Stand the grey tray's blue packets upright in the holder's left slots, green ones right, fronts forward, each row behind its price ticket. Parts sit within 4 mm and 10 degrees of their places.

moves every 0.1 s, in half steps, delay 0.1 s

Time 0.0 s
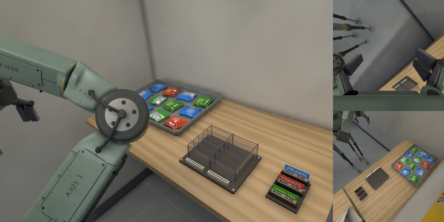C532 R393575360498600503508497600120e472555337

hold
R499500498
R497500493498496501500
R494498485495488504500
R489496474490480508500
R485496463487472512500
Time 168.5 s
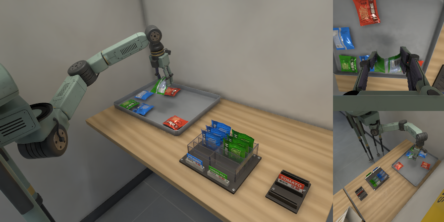C532 R484613507510599511578499437057e395579475

R539480400515502483500
R540490397515504483500
R541496399516502485500
R540498397516502485500
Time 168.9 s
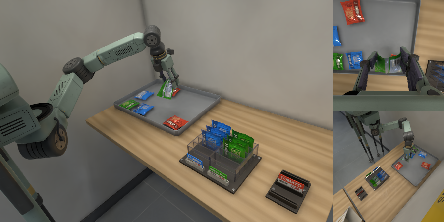C532 R492608486521595522576498435057e392576474

R539498395516504485500e529500497
R539496395516504485500e540504497
R538496398514502486500
R540494397516502485500
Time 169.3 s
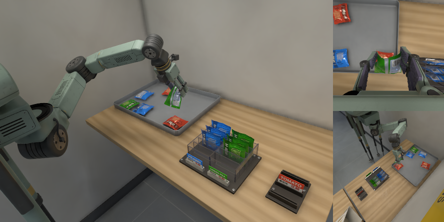C532 R500607464532589533575498434057e398575473

R539496395516502485500
R540498397516504485500
R538498398516504487500
R539496395518502486500
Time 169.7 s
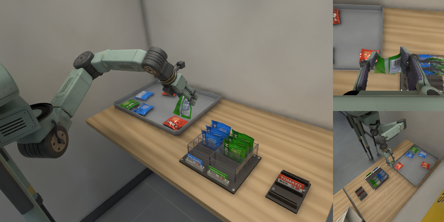C532 R508607442542580542574497432057e410569469

R539496395517502484500
R538496398516502485500e588484447
R538494398516502485500e595498442
R540496397516502487500
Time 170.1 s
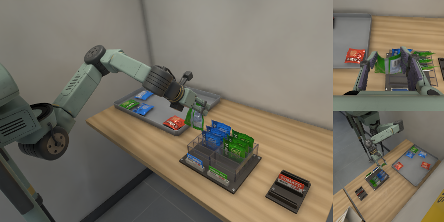C532 R516606420550570551572498431057e427563459

R539496395518504486500
R538496398517502484500
R539500400517502484500
R544516411516502485500
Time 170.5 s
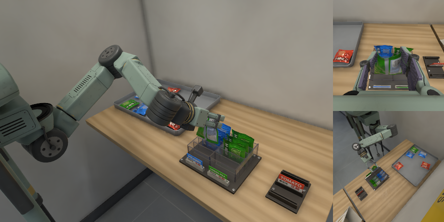C532 R524605398558557558571499430057e446561442

R544532428516502485500
R536548466513502488500
R524552501510500492500
R512536513504500494500
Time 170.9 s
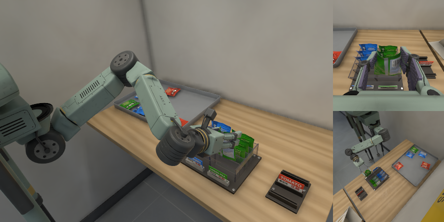C532 R533611383564544564571500429057e459564426

hold
hold
hold
R501500502
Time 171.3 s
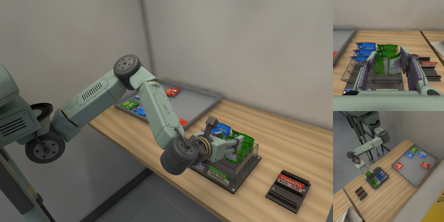C532 R534615385565541565571499429057e461566425

hold
hold
R501500502
hold
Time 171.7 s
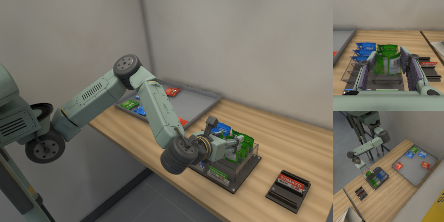C532 R534615385565541564571499429057e460566426

hold
hold
hold
hold
hold
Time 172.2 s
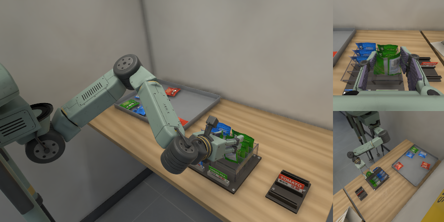C532 R535615385565541564571499429057e460566426

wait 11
R500510500504500500500
R499520498
R498526496506500500500
R498526496
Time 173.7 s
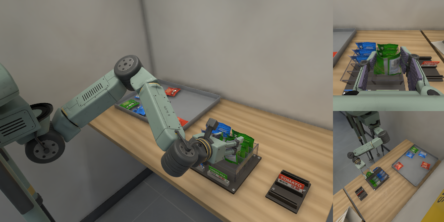C532 R534617385565540565571501429057e461567425

R498532496
R497534497
R493538499
R492536501
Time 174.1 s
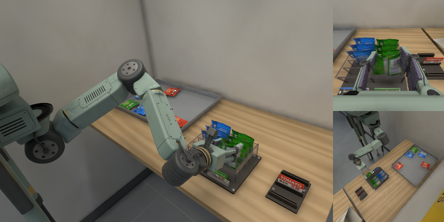C532 R534625384565538566571502429057e464571423

R494528502499500498500
R496518502499500498513
R494510502
R495502504500500500529
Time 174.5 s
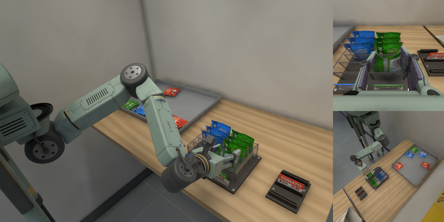C532 R533630385565538566571501429057e464574424

hold
hold
R500500500
hold
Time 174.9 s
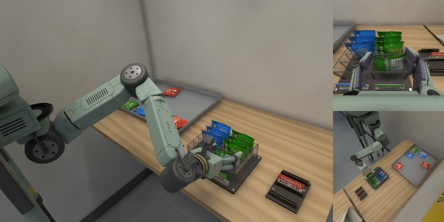C532 R532630385565538566571501429085e464574424

hold
hold
hold
hold
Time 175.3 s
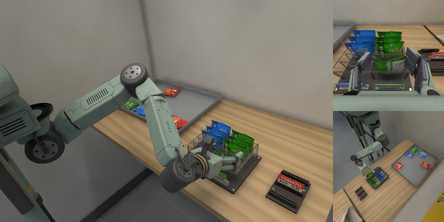C532 R532630385565538566571501429086e464574424

hold
hold
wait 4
R489496489
R478490479
